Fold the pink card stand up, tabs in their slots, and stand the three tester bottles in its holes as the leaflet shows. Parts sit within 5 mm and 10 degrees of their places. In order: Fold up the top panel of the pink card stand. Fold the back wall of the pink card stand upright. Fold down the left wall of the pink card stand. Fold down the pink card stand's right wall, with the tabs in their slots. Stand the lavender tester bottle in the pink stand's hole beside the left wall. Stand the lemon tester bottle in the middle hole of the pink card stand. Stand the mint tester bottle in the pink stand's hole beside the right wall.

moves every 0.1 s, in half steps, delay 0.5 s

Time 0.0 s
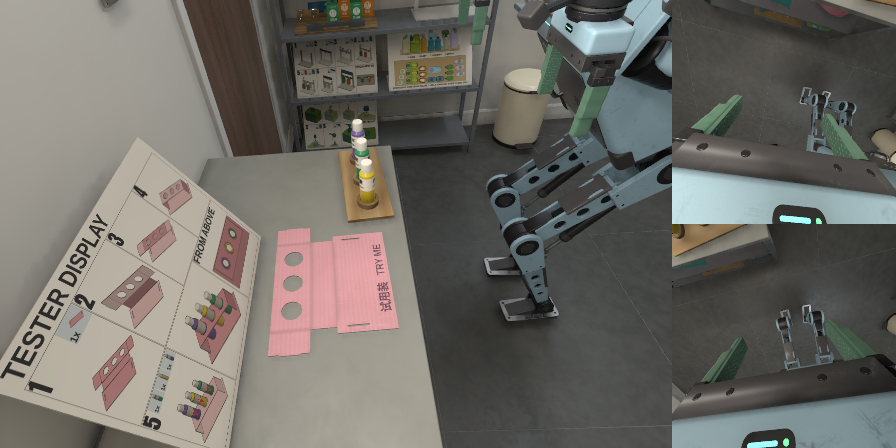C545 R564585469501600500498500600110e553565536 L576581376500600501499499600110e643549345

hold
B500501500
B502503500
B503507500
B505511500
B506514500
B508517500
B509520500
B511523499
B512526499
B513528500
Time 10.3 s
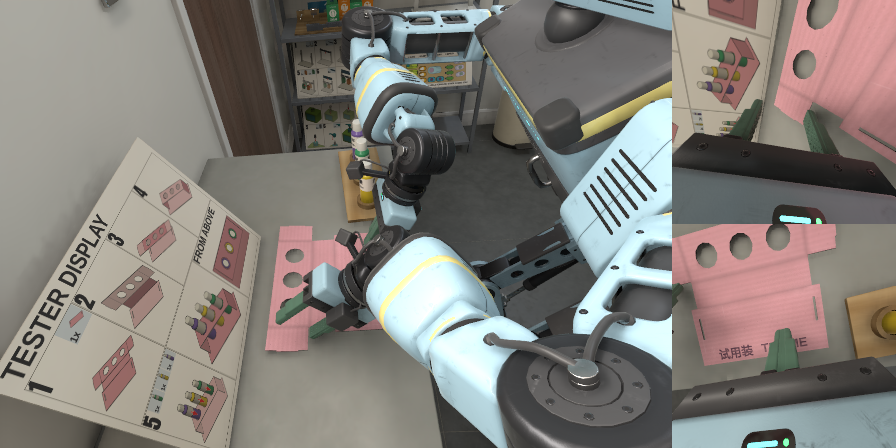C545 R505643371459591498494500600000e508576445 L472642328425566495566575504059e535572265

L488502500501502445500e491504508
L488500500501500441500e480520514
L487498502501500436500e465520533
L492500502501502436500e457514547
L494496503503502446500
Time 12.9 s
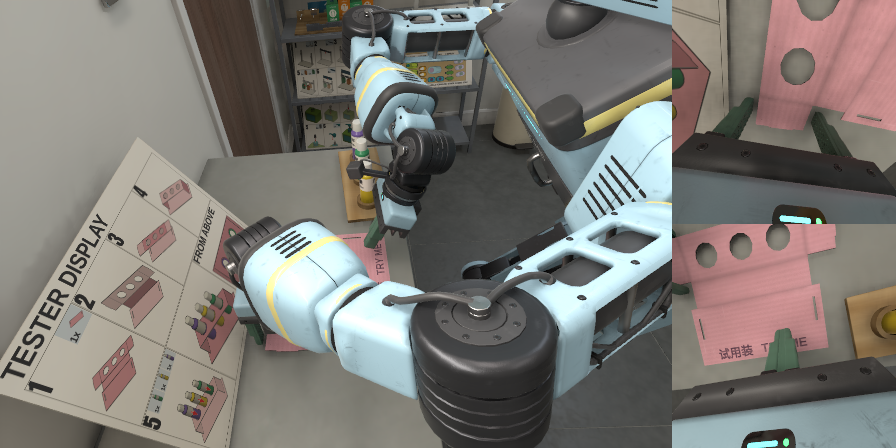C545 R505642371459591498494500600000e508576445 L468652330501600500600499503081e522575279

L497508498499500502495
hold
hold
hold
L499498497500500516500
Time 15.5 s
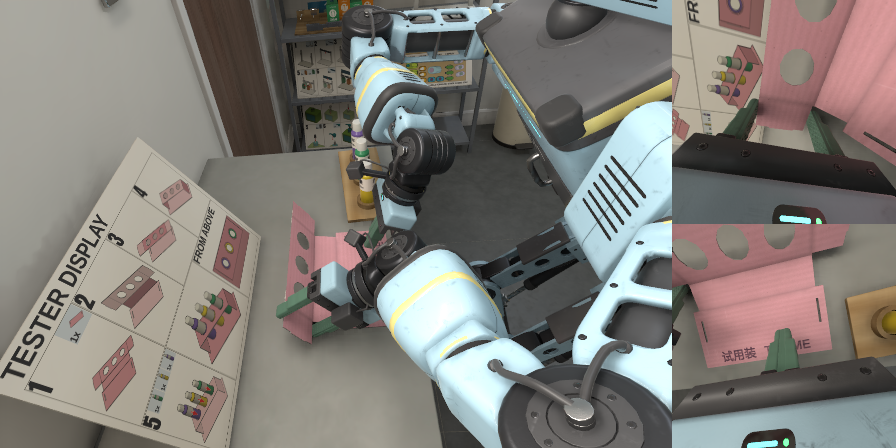C545 R505642371459591498494500600000e508576445 L472642330420559497559580502072e536578263

L493472505533448477500
L476482505538438473500
L467492506542434471500
L461496508542434471495e469500535
R499504493 L461502508542434471500e473510535
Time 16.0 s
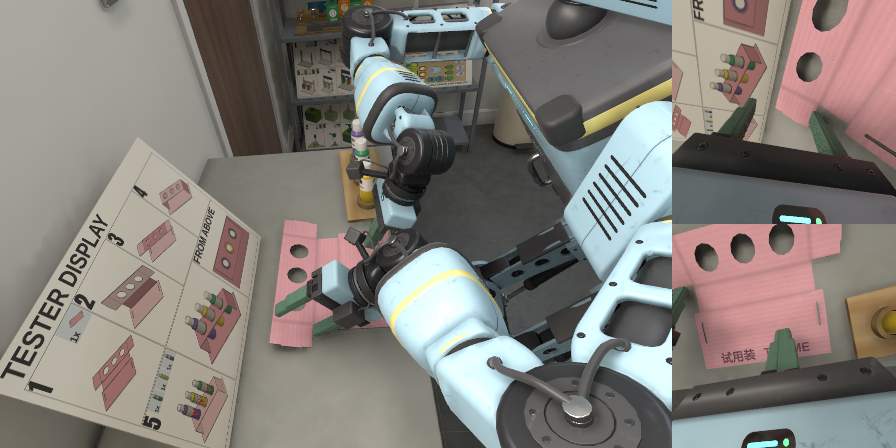C545 R505643371459591498494500600000e508576445 L473640330420560495560580508075e535577263

R502508485500502500500 L463504509542434471496e476512530
R501512478500504500500 L464510507543432472500e480514528
R502520476500504500500 L467522506542434471500e482524524
R499512477500504500500 L469514506537442475500e482514524
R501510482 L476512505530452480500e486500520
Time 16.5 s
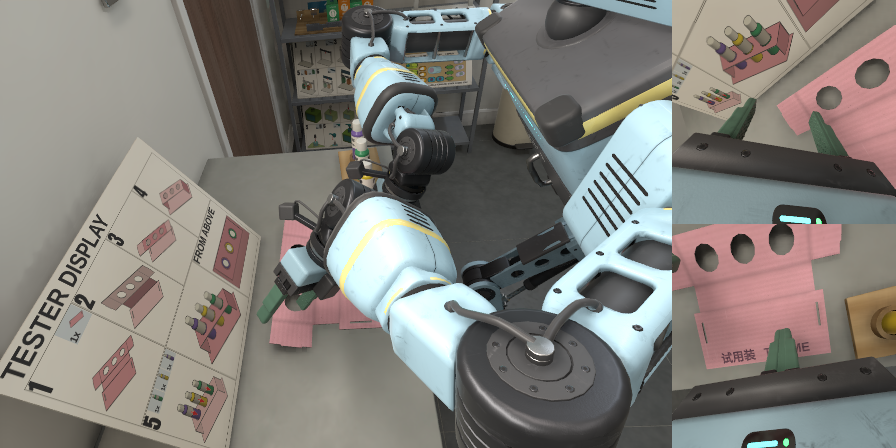C545 R505643371459591498494500600000e508576445 L467636331445582482554551567071e528574272

R501504489500502500500 L486504504518472489500
L495500502
L500502500502500501500
hold
hold
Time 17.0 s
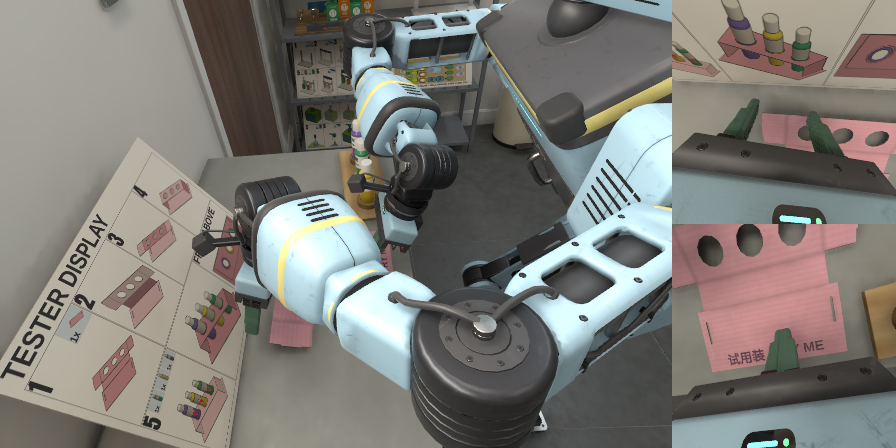C545 R505646366460591499496500600000e509578439 L458639334478597494509508599067e522578280

R508512502500502500500 L503532504
R516522504 L505560507
R514526503500502500500 L506562506
R503520502 L506542501500502500500
R500514500 L510522499e501496498
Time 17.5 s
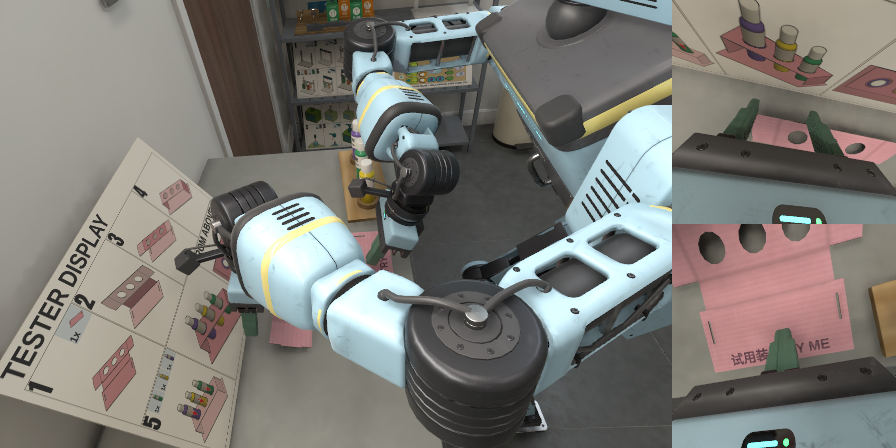C545 R505647364460591499497499600000e509579437 L456640334483598500497500600067e521577281

R500516500 L514502499e502482497
L523466499499500493500e509472489
L537438500501500487500
L546440500499500481500
L546462500499498477500
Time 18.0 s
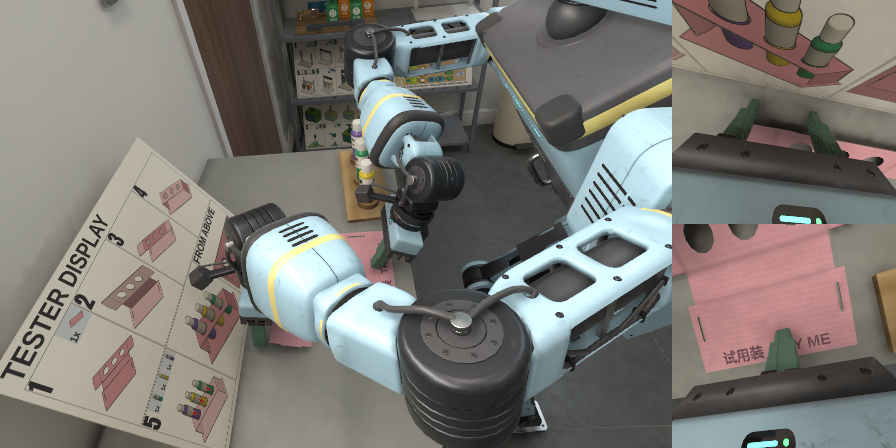C545 R507650365459591500499500600000e509582437 L457651336483598500497500600067e520582281

R500518500 L537486500500498475500
L530502501501500478500
L528512500501500482500
L531512499501500487500
L545492498500500488500e507502488
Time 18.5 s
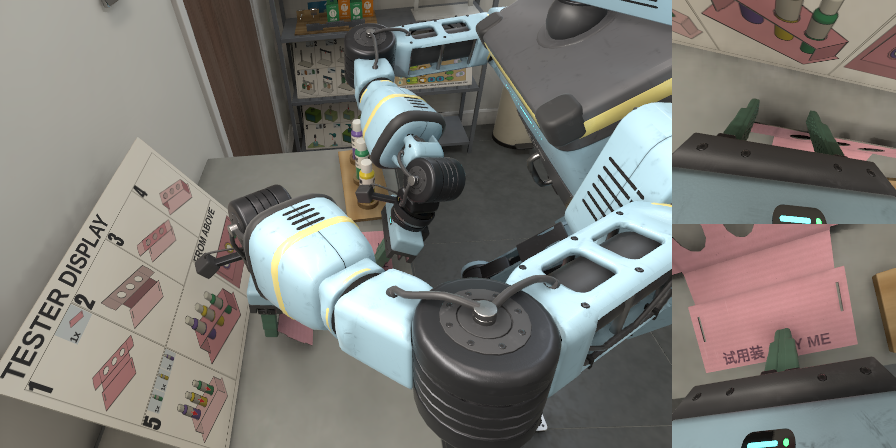C545 R507650365459591500499500600000e509582436 L465641336490600500498500600067e522575279

L563474499498500487500
L578478500500500488500
L587498501501500489500
L587522501501500489500e520514472
L577534502500500488500
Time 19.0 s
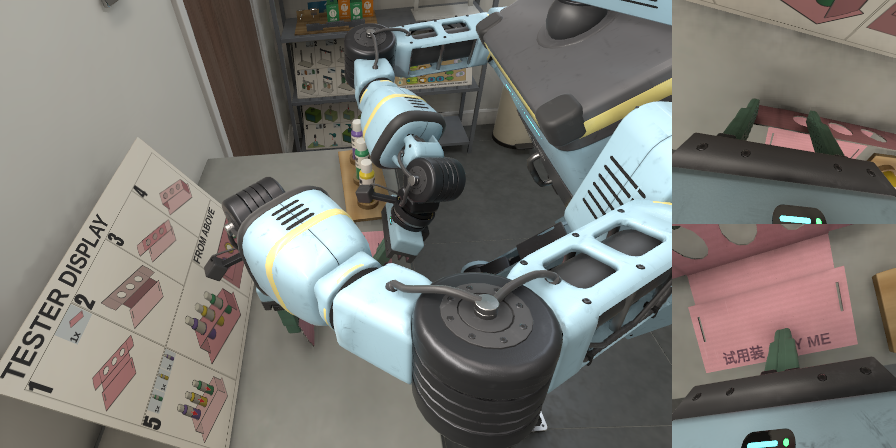C545 R507650365459591500499500600000e509582436 L474640336508600501497499600067e522574279

L546528500
hold
hold
hold
hold
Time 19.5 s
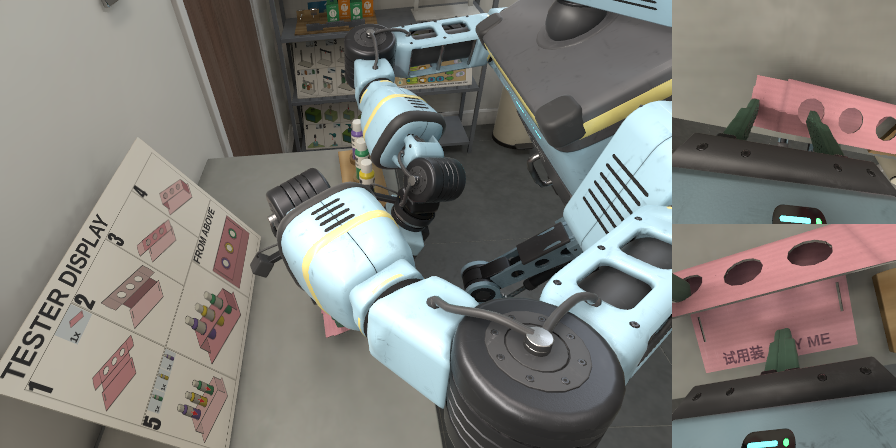C545 R507650365458591500499500600000e509582436 L495638336518598500497500600067e528574272

hold
L496502500501496498500
L493500501500492500500
L493500501502488501500
L493500501502488501500
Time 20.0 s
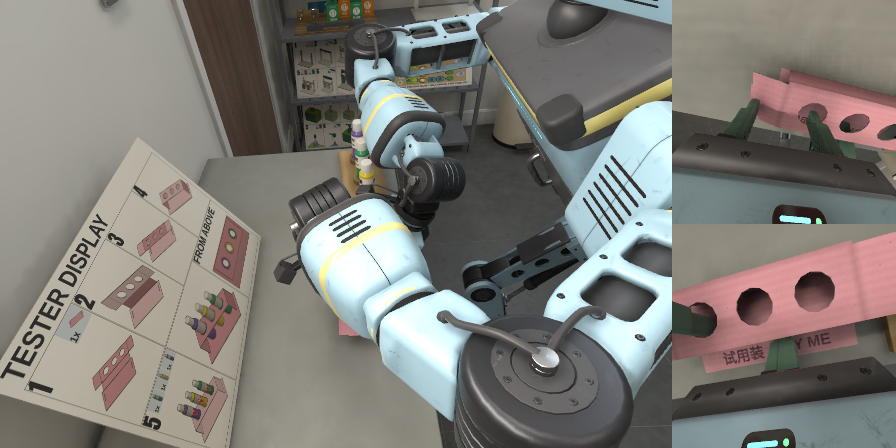C545 R507650365458591500499500600000e509582436 L500642336521598500497501600067e529575271

hold
hold
hold
hold
hold
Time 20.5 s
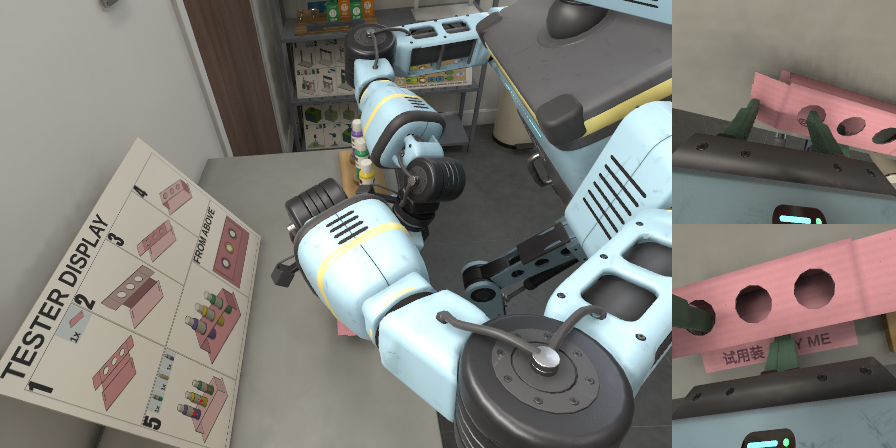C545 R507650365458591500499500600000e509582436 L499641337521598502490500600067e529575271

L500508500501500498497
L503512499
L504514500500502500494
L503512502500502500486
L503510504500504500500
L500510504500506500489
L496508503500506500500
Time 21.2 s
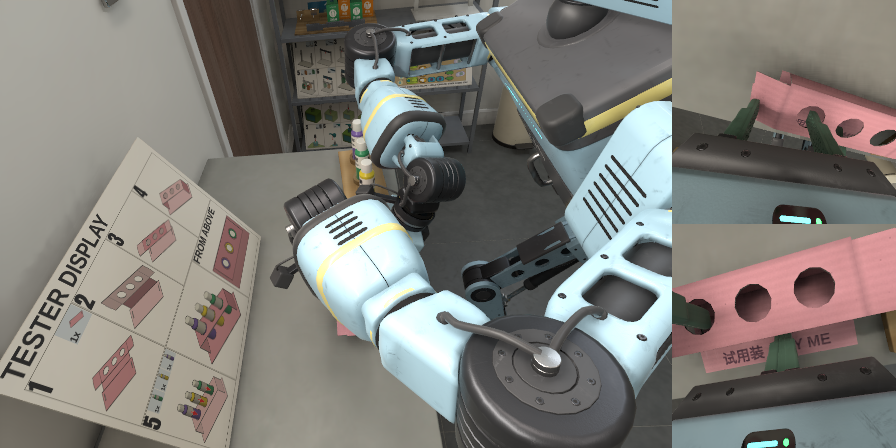C545 R507650365458591500499500600000e509582436 L499642337521598502489500599064e529575271

L493506501500506500490
L493506505500508500490
L494504506500508500490
L495502504
hold
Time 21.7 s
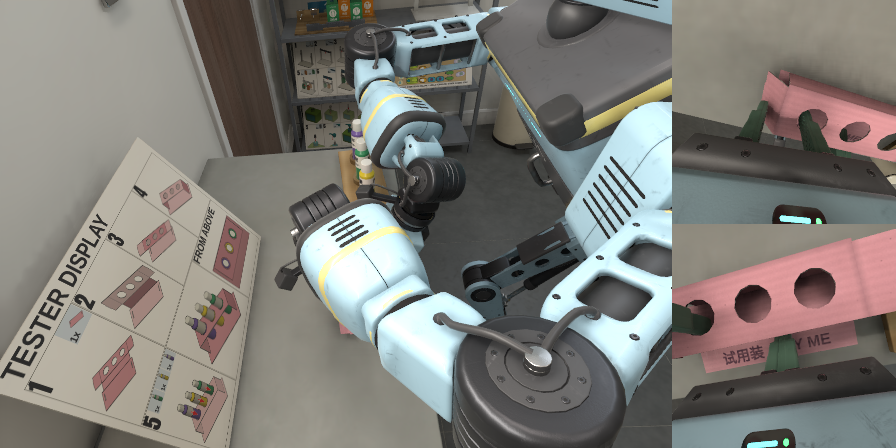C545 R507650365458591500499500600000e509582436 L500644337521598501492500600040e528576271

hold
hold
hold
hold
hold
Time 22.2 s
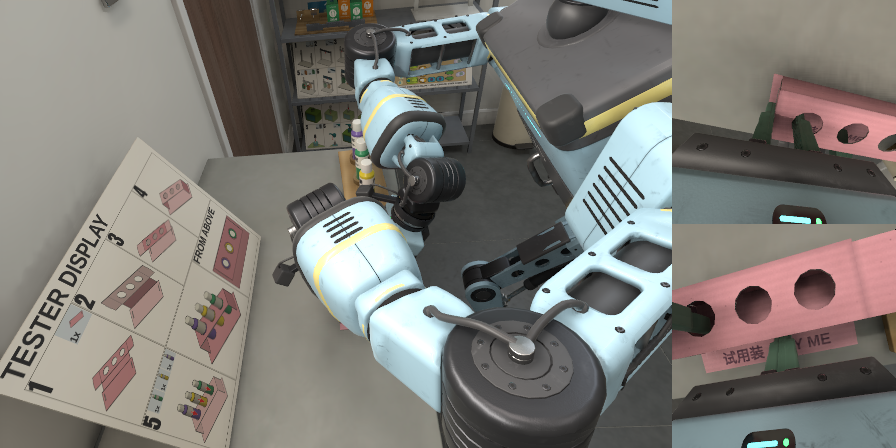C545 R508650365459591500499500600000e509582436 L499645338521598500497501600025e527576273

R501506503 L500500500501500494500
R506494506499498497540 L500496500502500488500
R516472516498498495540 L500494500502502485500
R526448526500500488540e498470529 L502494501502502485500
R519436540500502475534e496466555 L502496501500500491500
R501432551501500462500e498474572
R474444554500500463500 L500502500
R451462550501500473500
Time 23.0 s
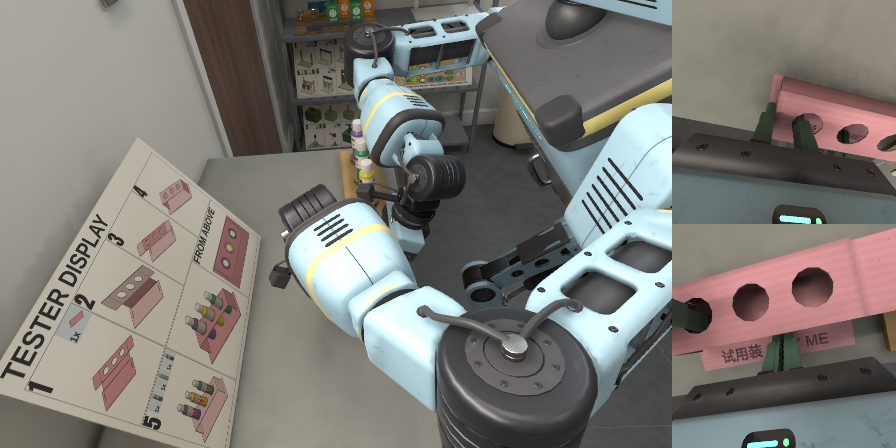C545 R508649366460592499498500600010e509581437 L499645338527596501497500600024e526576274

R439484539
R439498527501500498500
R460504514
hold
L500500500
